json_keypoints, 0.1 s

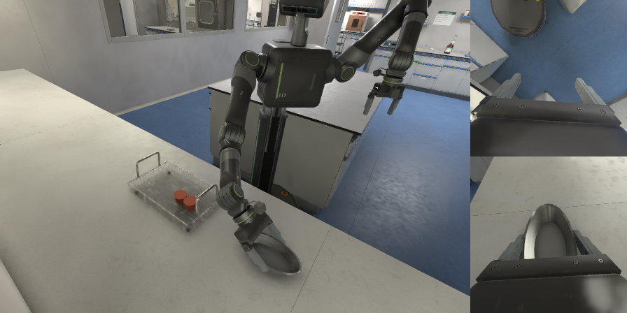R 766 -259 34, 56 56 -61, 71 -71 0, 97. L 311 320 280, 0 0 -100, 0 100 0, 110. Camera 1136 -469 639, -81 16 -56, 16 99 6
{"right": {"points": [699.2, -326.5, 107.2, 725.2, -218.0, 33.9, 807.8, -300.6, 34.0]}, "left": {"points": [311.2, 319.7, 399.9, 310.9, 384.8, 279.9, 310.9, 254.8, 279.8]}}

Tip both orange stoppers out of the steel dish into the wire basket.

{"right": {"points": [699.7, -328.2, 107.1, 731.6, -225.7, 33.8, 802.3, -296.4, 33.9]}, "left": {"points": [311.1, 319.7, 399.9, 311.0, 384.8, 279.9, 311.0, 254.8, 279.8]}}
